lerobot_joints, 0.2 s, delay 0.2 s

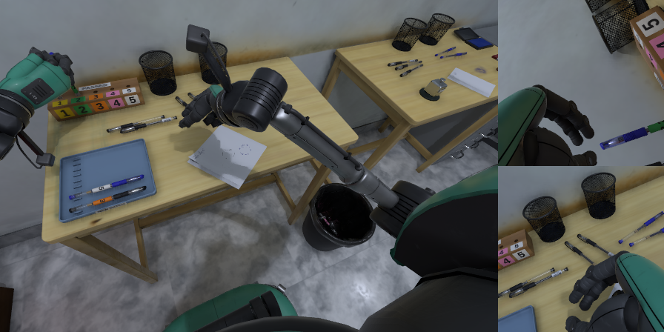R joints 29 34 -30 132 19 -82 103, 503 -75 887, 29 67 -69, 80 -56 -21, 13, tips 15 33 124, 23 61 125, 6 61 125, -10 40 65, -21 39 59. L joints 48 39 -44 87 3 -2 -32, 727 162 913, 99 13 -9, -15 97 -17, 12, tips 15 -33 124, 24 -59 125, 6 -60 125, -10 -43 57, -22 -42 52. Torso joints 193. Base. Head -24 46. Camera 152 -32 1227, 49 -28 -83, -40 -91 8
{"right_j1.pos": 28.7, "right_j2.pos": 34.0, "right_j3.pos": -29.8, "right_j4.pos": 132.0, "right_j5.pos": 19.1, "right_j6.pos": -82.2, "right_j7.pos": 102.6, "right_grip.pos": 13, "right_thumb_x.pos": 15.0, "right_thumb_y.pos": 33.5, "right_thumb_z.pos": 123.6, "right_index_x.pos": 23.3, "right_index_y.pos": 61.4, "right_index_z.pos": 124.8, "right_middle_x.pos": 6.2, "right_middle_y.pos": 61.2, "right_middle_z.pos": 124.7, "right_ring_x.pos": -9.9, "right_ring_y.pos": 40.3, "right_ring_z.pos": 65.0, "right_little_x.pos": -21.5, "right_little_y.pos": 39.3, "right_little_z.pos": 58.8, "left_j1.pos": 47.7, "left_j2.pos": 38.6, "left_j3.pos": -43.6, "left_j4.pos": 87.3, "left_j5.pos": 3.4, "left_j6.pos": -2.5, "left_j7.pos": -31.6, "left_grip.pos": 12, "left_thumb_x.pos": 14.8, "left_thumb_y.pos": -32.8, "left_thumb_z.pos": 124.5, "left_index_x.pos": 24.0, "left_index_y.pos": -59.5, "left_index_z.pos": 125.1, "left_middle_x.pos": 6.3, "left_middle_y.pos": -59.9, "left_middle_z.pos": 125.3, "left_ring_x.pos": -10.2, "left_ring_y.pos": -42.7, "left_ring_z.pos": 56.5, "left_little_x.pos": -22.1, "left_little_y.pos": -41.9, "left_little_z.pos": 51.5, "t1.pos": 192.9, "forward.pos": 0.0, "left.pos": 0.0, "turn_left.pos": 0.0, "pan.pos": -24.0, "tilt.pos": 46.1}

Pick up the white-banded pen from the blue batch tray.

{"right_j1.pos": 44.0, "right_j2.pos": 25.7, "right_j3.pos": -45.2, "right_j4.pos": 124.2, "right_j5.pos": 17.3, "right_j6.pos": -92.5, "right_j7.pos": 88.4, "right_grip.pos": 16, "right_thumb_x.pos": 15.1, "right_thumb_y.pos": 31.6, "right_thumb_z.pos": 124.6, "right_index_x.pos": 23.3, "right_index_y.pos": 62.8, "right_index_z.pos": 125.8, "right_middle_x.pos": 6.2, "right_middle_y.pos": 62.2, "right_middle_z.pos": 125.7, "right_ring_x.pos": -9.9, "right_ring_y.pos": 40.3, "right_ring_z.pos": 65.8, "right_little_x.pos": -21.2, "right_little_y.pos": 39.3, "right_little_z.pos": 59.6, "left_j1.pos": 31.8, "left_j2.pos": 31.3, "left_j3.pos": -22.2, "left_j4.pos": 99.9, "left_j5.pos": 7.1, "left_j6.pos": -15.0, "left_j7.pos": -22.3, "left_grip.pos": 25, "left_thumb_x.pos": 14.9, "left_thumb_y.pos": -27.3, "left_thumb_z.pos": 124.4, "left_index_x.pos": 24.0, "left_index_y.pos": -66.0, "left_index_z.pos": 125.2, "left_middle_x.pos": 6.3, "left_middle_y.pos": -66.2, "left_middle_z.pos": 125.3, "left_ring_x.pos": -10.2, "left_ring_y.pos": -40.7, "left_ring_z.pos": 62.5, "left_little_x.pos": -22.0, "left_little_y.pos": -40.7, "left_little_z.pos": 56.3, "t1.pos": 192.9, "forward.pos": 0.0, "left.pos": 0.0, "turn_left.pos": 0.0, "pan.pos": -23.9, "tilt.pos": 46.0}
